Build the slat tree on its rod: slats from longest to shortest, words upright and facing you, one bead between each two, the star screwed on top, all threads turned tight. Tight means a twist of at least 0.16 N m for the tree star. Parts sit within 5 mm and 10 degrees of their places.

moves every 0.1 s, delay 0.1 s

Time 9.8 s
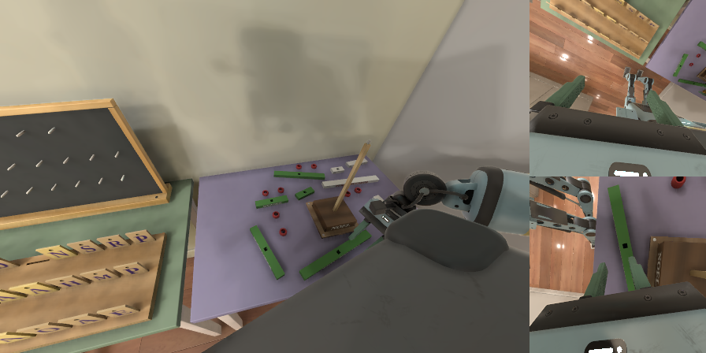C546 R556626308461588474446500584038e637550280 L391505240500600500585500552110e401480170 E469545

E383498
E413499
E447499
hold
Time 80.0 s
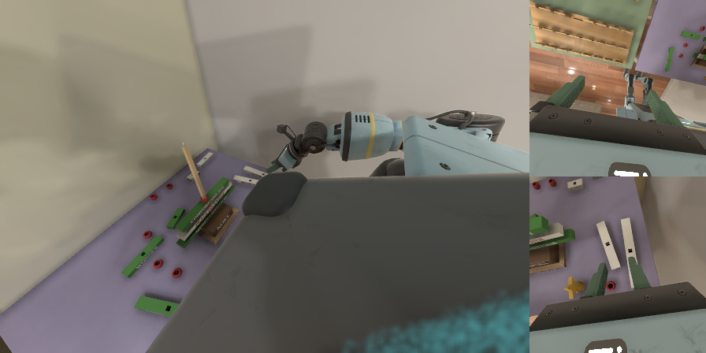C545 R504617379444578527544500590038e603554332 L401505183500600500545500589110e447480129 E437545

R506519506e498503502
R501512502
hold
hold
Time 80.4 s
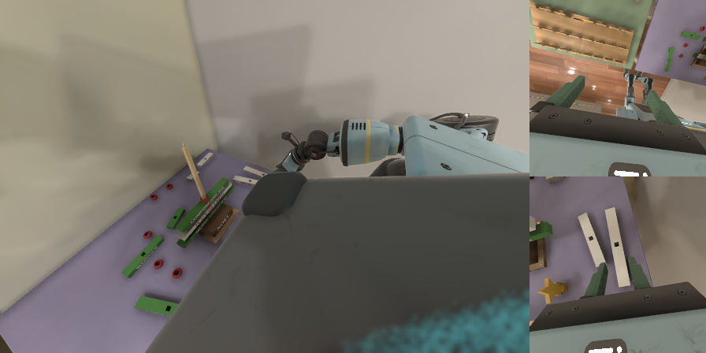C545 R508626382446579529547500588038e602556333 L401506183500600500545500589110e447480129 E437545

hold
hold
R501508500
R501516500
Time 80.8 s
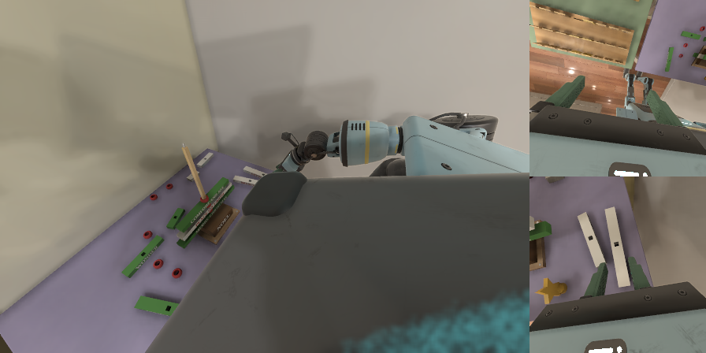C545 R508626382446579529547500588038e602556333 L401506183500600500545500589110e447480129 E437545

R500520501
R500520500
R501518500
R500514500
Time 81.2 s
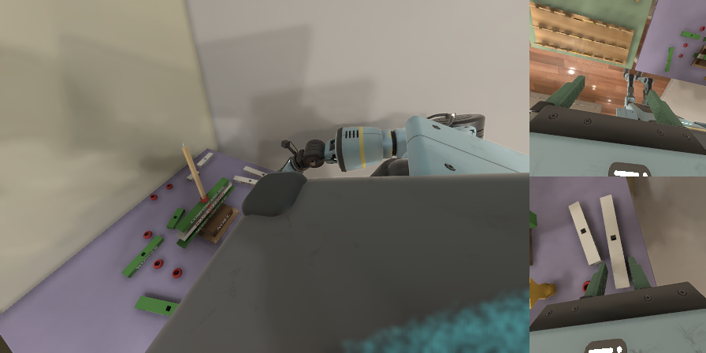C545 R508635382446579529547500588038e600557335 L401506183500600500545500589110e447480129 E437545

R500509500
R500505500
R500502500
R500500500500500500474
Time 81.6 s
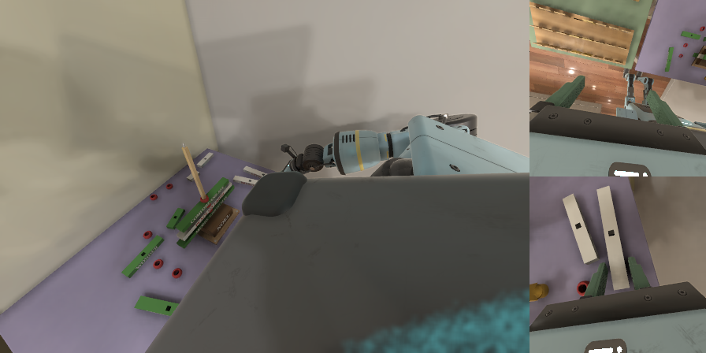C545 R508639382446579529547500588038e599558337 L401506183500600500545500589110e447480129 E437545

R500500500
hold
hold
R500498500
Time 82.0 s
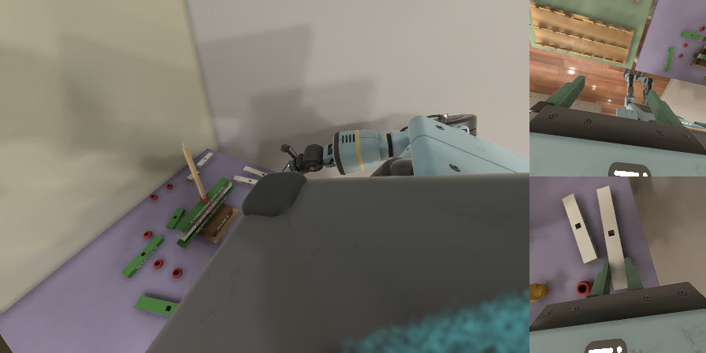C545 R508639382446579529547500588024e598558337 L401506183500600500545500589110e447480129 E437545

R500487499e506499494
R499472497500498500500e509495491
R500457492500494500500e513488488
R499446486500490500500e514483485 Le501500500
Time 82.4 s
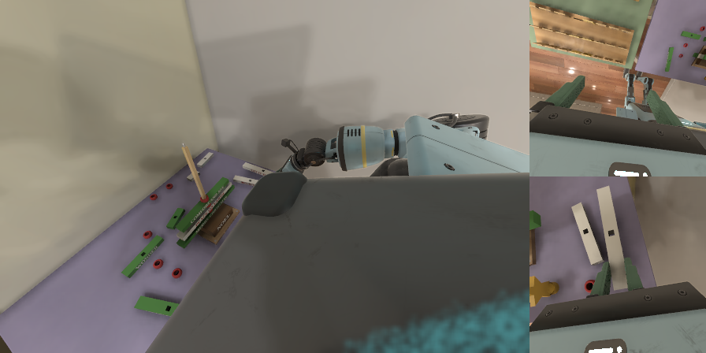C545 R508630381445579528545500589024e601556334 L401505183500600500545500589110e447480129 E437545

R498443477500483500500e514485483
R497445469500477500500e513491483
R494448464500473500500e509497488
R491451461500470500500e503502496
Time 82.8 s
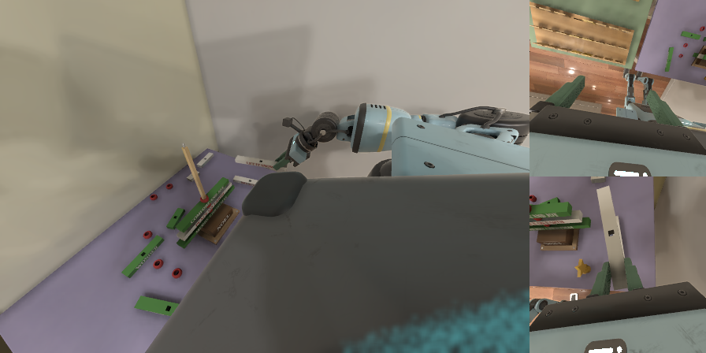C545 R507606371440579513520499598024e607551328 L401506183500600500545500589110e447480129 E437545

R487453462500469501500e495501507
R483454465499469501500e487502518
R478455468499469500500e477500530
R474457471500469500500e467498538
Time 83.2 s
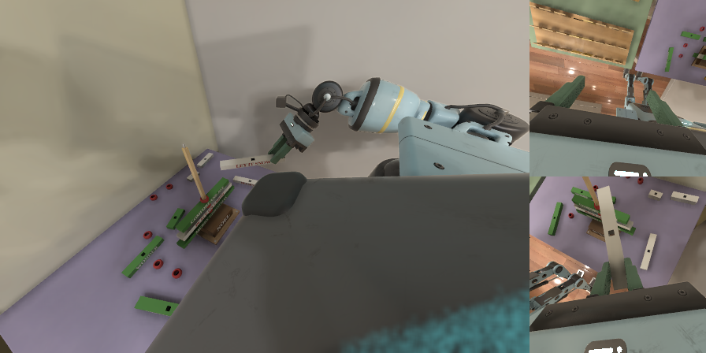C545 R501585355440579485474499597024e605550330 L401506183500600500545500589110e447480129 E437545

R469456473500469500500e459493543
R465457474499470500500e450489544
R461458477499472500500e442486543
R458461480500474500500
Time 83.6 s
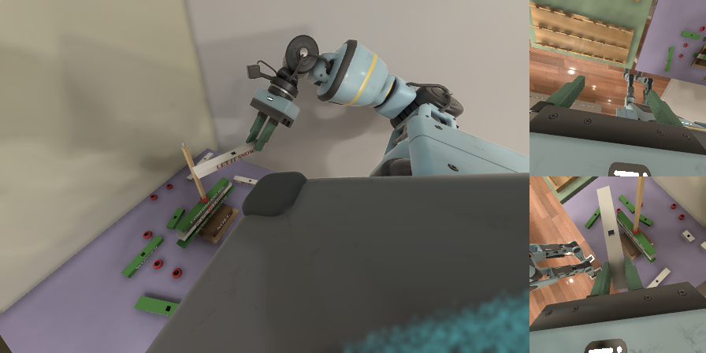C545 R487566343454579459434500575024e588548348 L401505183500600500545500589110e447480129 E437545

R455467485500478501500
R454476491500482501500
R459490498500487500500
R466502502500492500500
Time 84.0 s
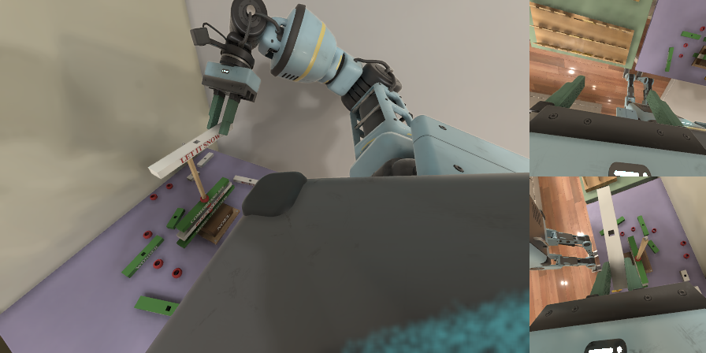C545 R468553337469579447414500551024e559541361 L401505183500600500545500589110e447480129 E437545

R476508505
R486508505500499501500
R494505503
hold
